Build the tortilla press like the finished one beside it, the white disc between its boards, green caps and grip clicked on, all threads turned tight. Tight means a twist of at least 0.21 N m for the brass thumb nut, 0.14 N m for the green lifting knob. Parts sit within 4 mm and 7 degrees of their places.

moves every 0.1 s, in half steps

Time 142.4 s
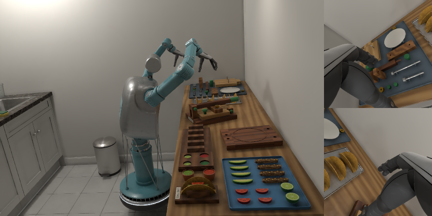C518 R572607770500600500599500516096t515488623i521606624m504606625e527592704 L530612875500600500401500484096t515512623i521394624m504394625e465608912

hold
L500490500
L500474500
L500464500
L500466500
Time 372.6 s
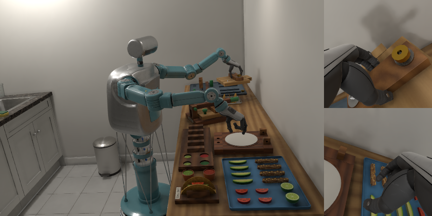C518 R575647573508599514583501445029t514517624i515577625m506543574e479603595 L630633803500600500401500488050t515484625i524419625m505419625e541616804

B502490500
B502490500
B502490500
B502490500
B502490500
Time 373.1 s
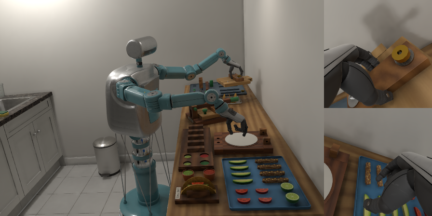C518 R574647567508599514583501445029t514517624i515577625m506543574e479603589 L629633797500600500401500488050t515484625i524419625m505419625e540616799

B503490500
B503490500
B502491500
B501491500
B502491500
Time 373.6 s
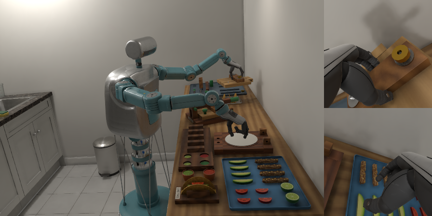C518 R574647562508599514583501445029t514517624i515577625m506543574e478603584 L629633792500600500401500488050t515484625i524419625m505419625e539616793

B502492500
B502493500
B501493500
B501494500
B501495500
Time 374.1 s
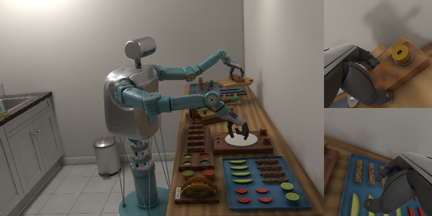C518 R573646558508599514583501445029t514517624i515577625m506543574e478603580 L628633787500600500401500488050t515484625i524419625m505419625e539616789

B501496500
B501497500
B501497500
hold
hold
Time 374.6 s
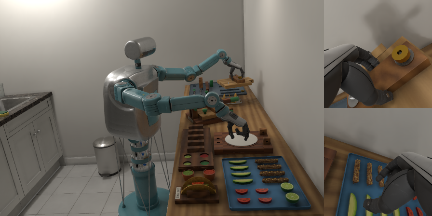C518 R573647556508599514583501445029t514517624i515577625m506543574e477603578 L628633786500600500401500488050t515484625i524419625m505419625e539616787

B500499500
B500497500
B501495500
B502493500
B502491500
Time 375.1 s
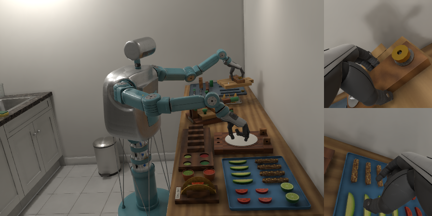C518 R573646554508599514583501445029t514517624i515577625m506543574e477603576 L628633784500600500401500488050t515484625i524419625m505419625e538616785

B502491500
B502491500
B501492500
B501493500
B501495500
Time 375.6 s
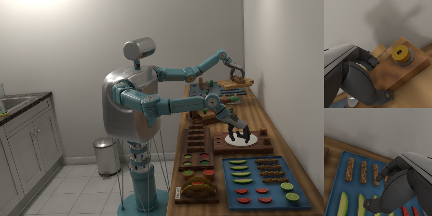C518 R572647549508599514583501445029t514517624i515577625m506543574e476603571 L627633779500600500401500488050t515484625i524419625m505419625e538616781

B501497500
hold
hold
B500499500
hold
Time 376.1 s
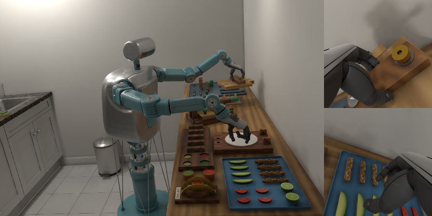C518 R572646548508599514583501445029t514517624i515577625m506543574e476603570 L627633778500600500401500488050t515484625i524419625m505419625e538616780

B500499500
B500498500
B501498500
B501498500
B501497500
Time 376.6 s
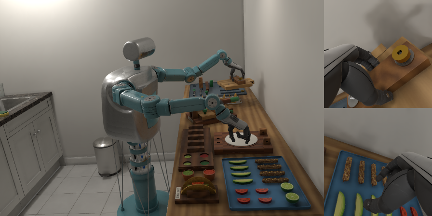C518 R572647547508599514583501445029t514517624i515577625m506543574e476603569 L627633777500600500401500488050t515484625i524419625m505419625e538616779

B500497500
B500497500
B501497500
B501496500
B501496500
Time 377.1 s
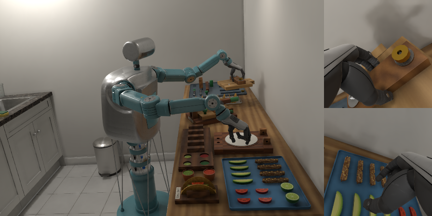C518 R572647546508599514583501445029t514517624i515577625m506543574e476603567 L627633775500600500401500488050t515484625i524419625m505419625e537616777

B501496500
B501496500
B501495500
B501495500
B501495500
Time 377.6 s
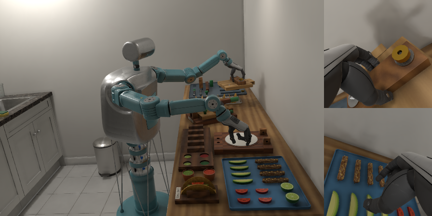C518 R572647543508599514583501445029t514517624i515577625m506543574e476603565 L626633773500600500401500488050t515484625i524419625m505419625e537616774

Lm501516496 B501495500
B501495500
B501495500
B501495500
B501495500
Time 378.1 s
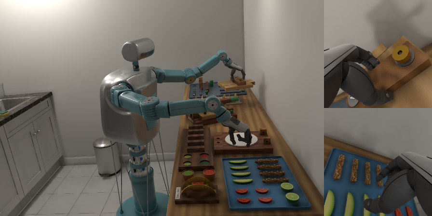C518 R571647540508599514583501445029t514517624i515577625m506543574e475603562 L626633770500600500401500488050t515484625i524419625m507419625e537616771

B501495500
B501495500
B501495500
B501495500
Lt503466491 B501495500
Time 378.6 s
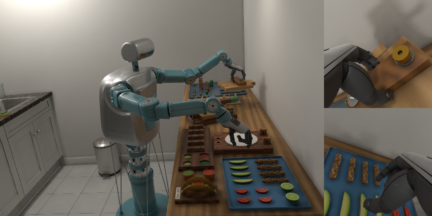C518 R571647537508599514583501445029t514517624i515577625m506543574e475603559 L625633767500600500401500488050t515484625i524419625m507419625e536616769

B501495500
B501495500
B501495500
B501495500
B501496500
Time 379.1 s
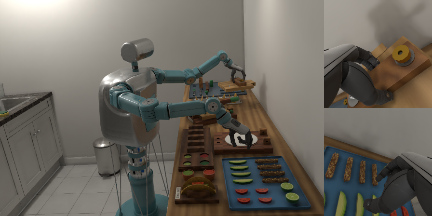C518 R570647534508599514583501445029t514517624i515577625m506543574e475603556 L625633764500600500401500488050t515484625i524419625m507419625e536616766

B501496500
B501497500
Lt504466490i498516497 B501497500
B501497500
B501497500
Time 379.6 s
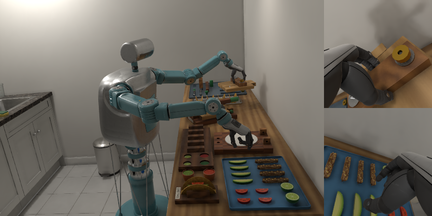C518 R570646533508599514583501445029t514517624i515577625m506543574e475603554 L625633762500600500401500488050t516484625i524419625m507419625e536616764

B500497500
B500498500
B500498500
hold
B501499500
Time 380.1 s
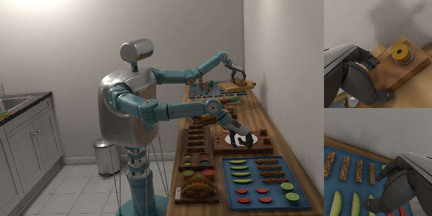C518 R570647531508599514583501445029t514517624i515577625m506543574e474603553 L625633761500600500401500488050t516484625i524419625m507419625e535616763

hold
hold
hold
B500499500
B500498500
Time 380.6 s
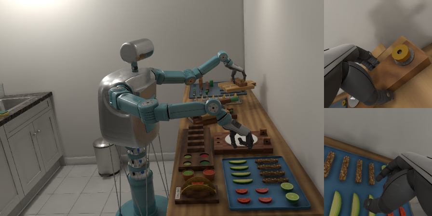C518 R570646531508599514583501445029t514517624i515577625m506543574e474603553 L625633761500600500401500488050t516484625i524419625m507419625e536616762

B500497500
B500496500
B501496500
B501495500
B501494500
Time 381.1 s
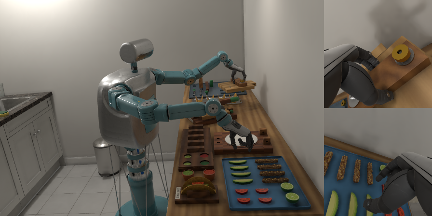C518 R570646529508599514583501445029t514517624i515577625m506543574e474603551 L624633759500600500401500488050t516484625i524419625m507419625e535616760

B502494500
B502493500
B502492500
B502491500
B502491500
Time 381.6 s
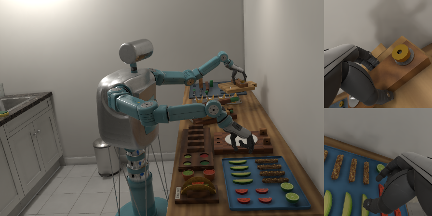C518 R569646525508599514583501445029t514517624i515577625m506543574e474603546 L624633754500600500401500488050t516484625i524419625m507419625e535616756

B502491500
B502491500
B502490500
B502490500
B502490500
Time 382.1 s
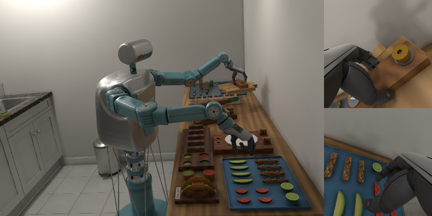C518 R569647519508599514583501445029t514517624i515577625m506543574e473603541 L623633749500600500401500488050t516484625i524419625m507419625e534616751

B502489500
B502489500
B502490500
B502491500
B502491500
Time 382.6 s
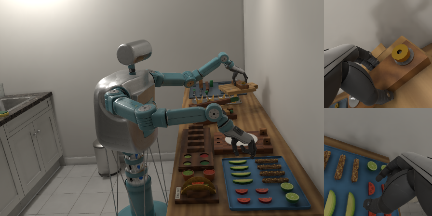C518 R568647513508599514583501445029t514517624i515577625m506543574e472603535 L623633743500600500401500488050t516484625i524419625m507419625e533616745

B502491500
B502491500
B502492500
B502493500
B501493500
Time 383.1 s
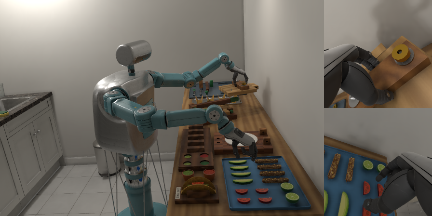C518 R567647509508599514583501445029t514517624i515577625m506543574e472603530 L622633738500600500401500488050t516484625i524419625m507419625e533616740

B501494500
B501495500
B501496500
B501496500
hold
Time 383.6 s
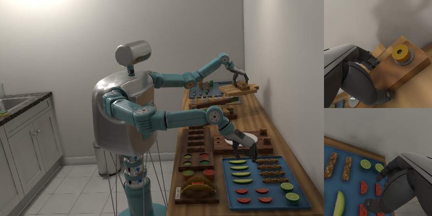C518 R567646506508599514583501445029t514517624i515577625m506543574e471603528 L622633736500600500401500488050t516484625i524419625m507419625e532616737

Lt502467491m499516496 B500498500
hold
hold
B500499500
hold
